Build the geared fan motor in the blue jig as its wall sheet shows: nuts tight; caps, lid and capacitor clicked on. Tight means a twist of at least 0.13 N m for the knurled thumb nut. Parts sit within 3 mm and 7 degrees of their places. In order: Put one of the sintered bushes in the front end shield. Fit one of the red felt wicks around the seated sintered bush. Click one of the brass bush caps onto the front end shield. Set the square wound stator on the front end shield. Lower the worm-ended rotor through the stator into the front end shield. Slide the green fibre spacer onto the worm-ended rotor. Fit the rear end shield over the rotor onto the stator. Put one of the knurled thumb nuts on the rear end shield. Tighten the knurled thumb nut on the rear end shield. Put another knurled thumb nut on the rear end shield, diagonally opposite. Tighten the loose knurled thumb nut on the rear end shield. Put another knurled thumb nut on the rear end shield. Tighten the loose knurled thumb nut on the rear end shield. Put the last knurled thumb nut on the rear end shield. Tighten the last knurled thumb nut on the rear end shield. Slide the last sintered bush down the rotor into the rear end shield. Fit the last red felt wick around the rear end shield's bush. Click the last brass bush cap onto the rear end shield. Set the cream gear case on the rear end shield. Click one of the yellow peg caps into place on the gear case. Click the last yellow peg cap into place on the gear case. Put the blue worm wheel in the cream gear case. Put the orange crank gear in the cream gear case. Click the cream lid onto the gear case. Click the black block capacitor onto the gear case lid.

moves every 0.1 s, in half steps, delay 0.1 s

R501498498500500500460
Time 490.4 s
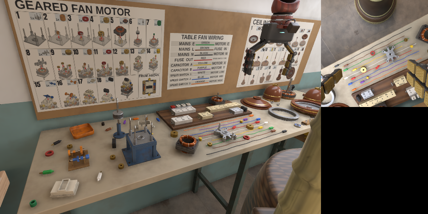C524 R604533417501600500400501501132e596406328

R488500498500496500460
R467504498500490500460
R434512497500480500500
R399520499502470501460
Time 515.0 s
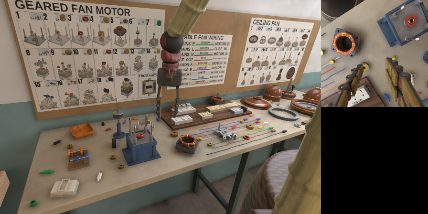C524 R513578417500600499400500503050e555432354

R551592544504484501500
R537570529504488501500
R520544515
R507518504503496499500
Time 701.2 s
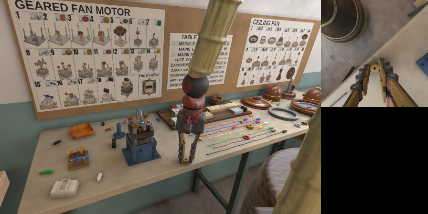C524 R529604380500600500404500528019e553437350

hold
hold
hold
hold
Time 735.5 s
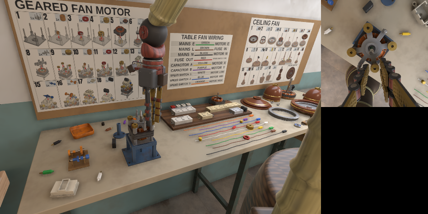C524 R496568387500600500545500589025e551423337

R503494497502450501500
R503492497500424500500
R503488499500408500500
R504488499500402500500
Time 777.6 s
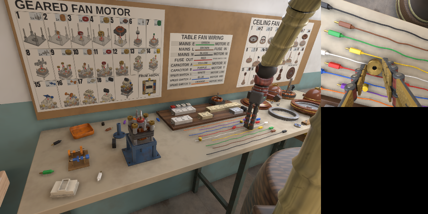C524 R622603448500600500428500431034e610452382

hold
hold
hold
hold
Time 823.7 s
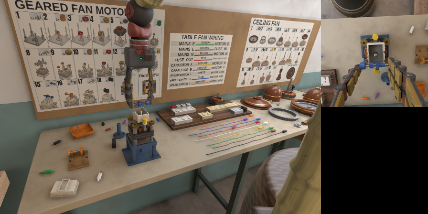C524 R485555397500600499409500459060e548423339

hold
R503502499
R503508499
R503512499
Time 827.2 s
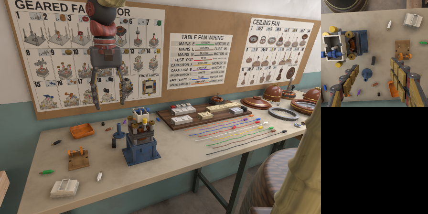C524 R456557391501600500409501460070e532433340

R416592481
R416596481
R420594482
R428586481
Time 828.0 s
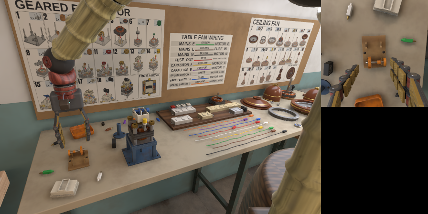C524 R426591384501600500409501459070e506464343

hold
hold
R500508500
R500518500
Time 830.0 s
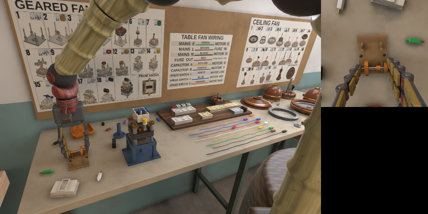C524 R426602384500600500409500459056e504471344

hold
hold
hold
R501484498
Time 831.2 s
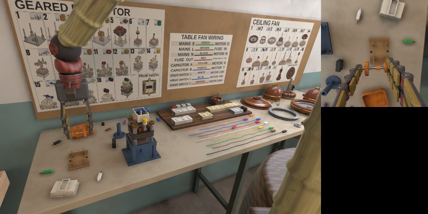C524 R434579385499600500409500459055e514452342

R597412504
R597416504
R601420506
R609434506
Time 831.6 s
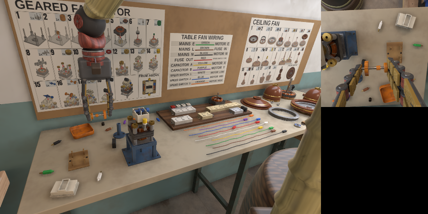C524 R453561386499600500409499459055e530434338

R614450506
R614476506
R603496506
R573512503
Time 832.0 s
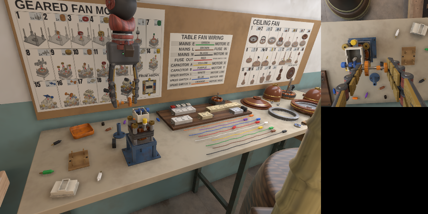C524 R476551388499600500409499459055e546422334

R540514500
R517510499
hold
hold
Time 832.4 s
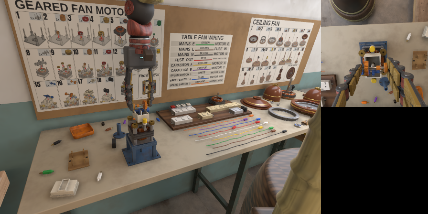C524 R486554389500600500409500459055e550421334

R503496497502502501500
hold
hold
R503502499
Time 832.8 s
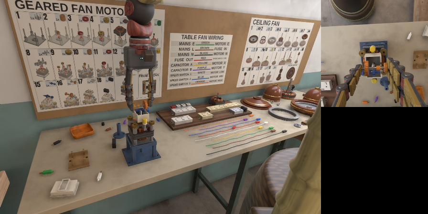C524 R486554389500600500409500459055e551421334

R502508501499500502500
R502514501
R501514498499500502500
R501516496
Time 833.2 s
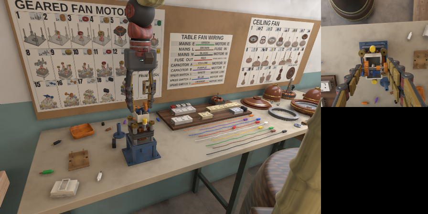C524 R486556389500600500409500460055e550421335

R503516497
R503518497
R503516499
R503512499
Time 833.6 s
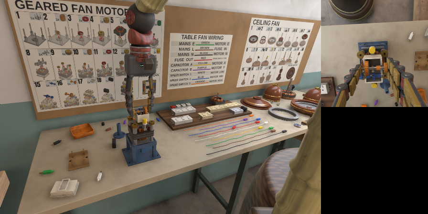C524 R486560389499600500409499460055e549423336

R503504499
hold
hold
R503500497500500500510
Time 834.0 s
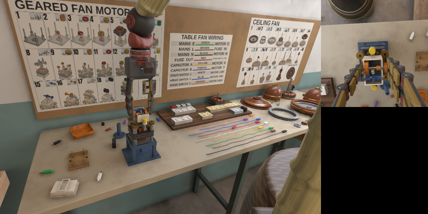C524 R486562389499600500409499460055e548424337

hold
hold
hold
R501496498
hold
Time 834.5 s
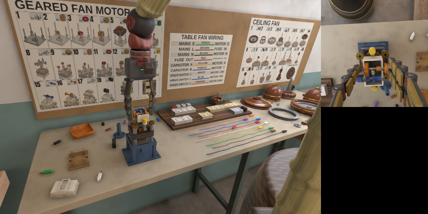C524 R486563389499600500409499460066e548424337

hold
hold
R503484499
R503470499
R501448496
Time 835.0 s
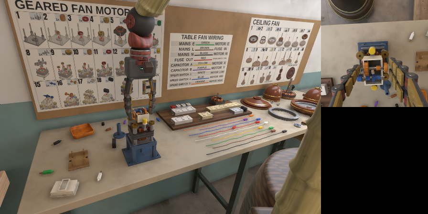C524 R486561389499600500409499460066e548424337

R498436493500500500514
R481438481500502500500
R462454467500506500500
R438486446501510498500
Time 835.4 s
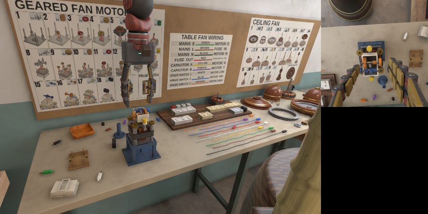C524 R483549387499600500408499461066e551419333

R421514432498512499500
R414538428498514499500
R419552432500514500500
R427568434499512502500
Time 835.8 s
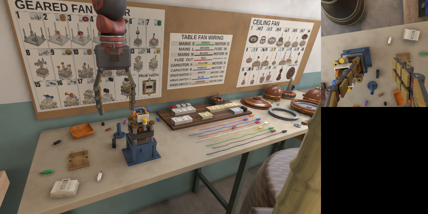C524 R466554374501600500405501469080e543422330

R430576437499510502500
R433582440499510502500
R433584440499512502500
R433586440499512504500
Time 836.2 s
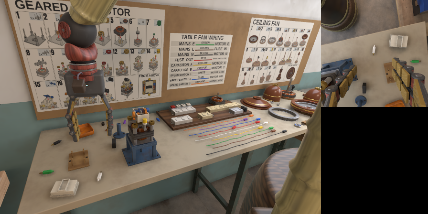C524 R451570361501600500403501477080e528433328

R433584442501510504500
R438582446501510504500
R445576450499508502500
R462558467499506502500
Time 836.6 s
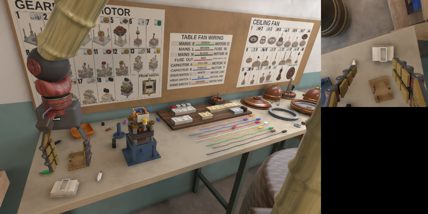C524 R437588349501600500401501484080e514446325

R479538481
R494514492501502504500
R501502496
hold
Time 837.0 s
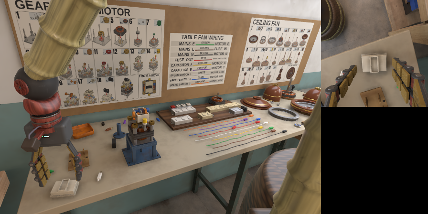C524 R433596346500600500401500486080e508454323

hold
hold
hold
R503504499
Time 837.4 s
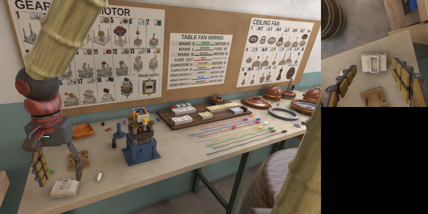C524 R433596346500600500401500486080e508454324

R503514499
R503526499
R501530498
R501526498500498500500
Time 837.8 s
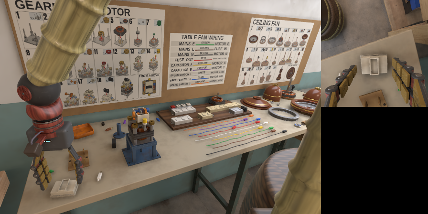C524 R433600346500600500401500486079e506456324

R503516499
R503504499
hold
hold
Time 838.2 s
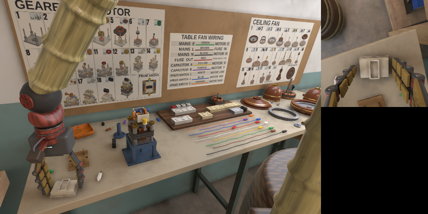C524 R433604346500600500401500486080e505459324

R501496498500500500469
hold
hold
hold
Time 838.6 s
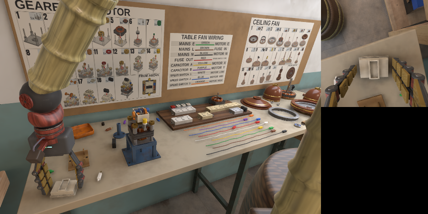C524 R433604346500600500401500486080e505459324

hold
hold
hold
hold
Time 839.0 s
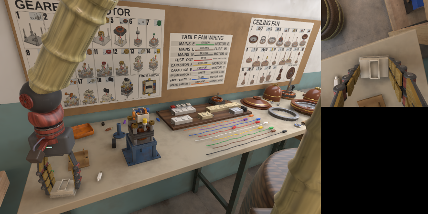C524 R433604346500600500401500486061e505459324

hold
hold
hold
hold
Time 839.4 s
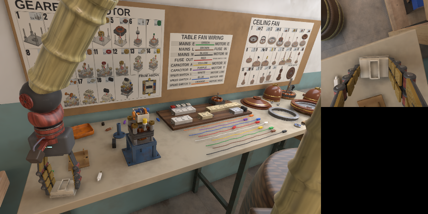C524 R433604346500600500401500486061e505459324

R504484499500502500500
R508468502500504500500
R519440513499512502500
R536422526500522500500
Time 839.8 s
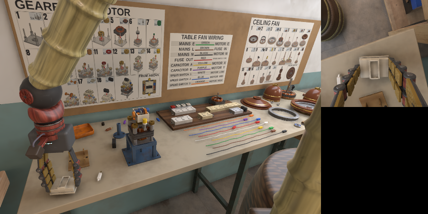C524 R433600346500600500401500488061e506457324

R552408540500534500500
R564406550501542498500
R567404553499546497500
R568404556499548497500
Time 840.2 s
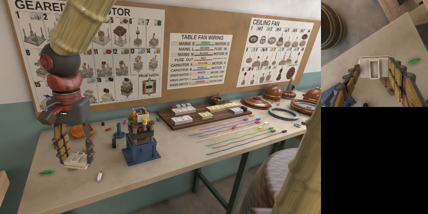C524 R444582356499600500401499513061e517443327

R568404556501548498500
R568406556501546496500
R571410555499548496500
R573416560499552497500
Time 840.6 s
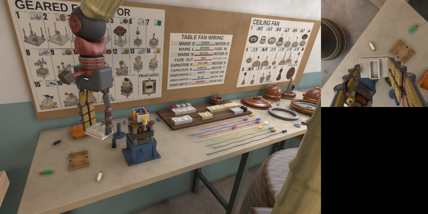C524 R458563367499600500411499545061e532430329

R581432566501556498500
R588450571501560498500
R588472571501560498500
R583490567501556496500
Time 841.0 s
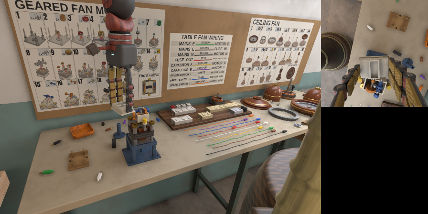C524 R475550382499600500437499577061e546421331

R562506550499542496500
R537510529501526498500
R515506511
hold
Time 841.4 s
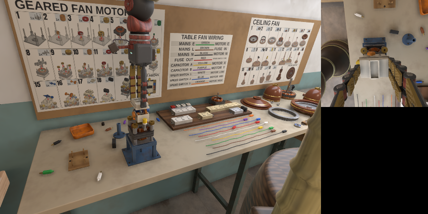C524 R486552391500600499459500591061e551420335

R503496497
hold
hold
R504504499
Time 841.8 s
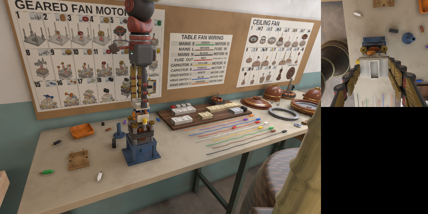C524 R486552391500600500459500591061e551420335

R505510497
R505514497
R503512497
R503512497
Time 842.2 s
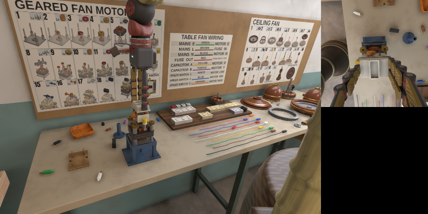C524 R486554391500600500459500591061e550421335

R503512497
R503512499
R503510499
R503508499
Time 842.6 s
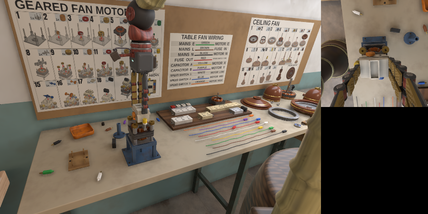C524 R486557391500600500459500591061e549422336

R503512499
hold
hold
R503502497
R503494497
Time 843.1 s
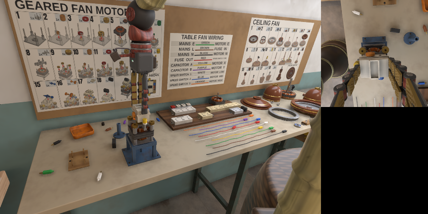C524 R486557391500600500459500591061e549423337

R503492497
hold
R503492497
hold
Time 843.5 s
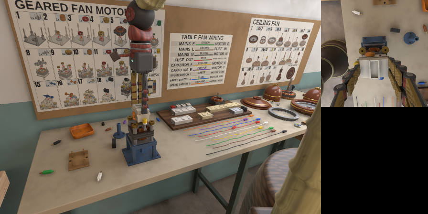C524 R486557391500600500459500591061e549422336

hold
R503494497
R503498497500500500511
hold
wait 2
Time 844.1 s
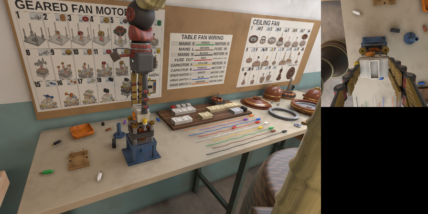C524 R486557391500600500459500591061e549422336

hold
hold
hold
hold
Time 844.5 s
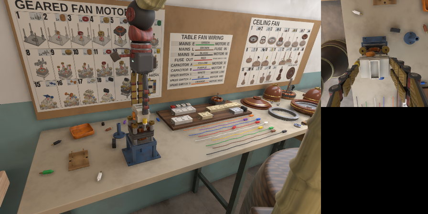C524 R486557391500600500459500591072e549422336

R503482499
R501466498500498500500
R497446501500494500500
R491436501500484500460
R474446508500464500460
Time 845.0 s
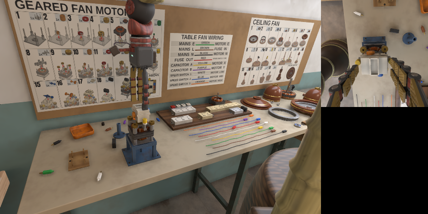C524 R486552391500600500457500591072e551420335

R457466515500444500460
R447492521500428500500
R442508523500422500500
R443514521499420502462
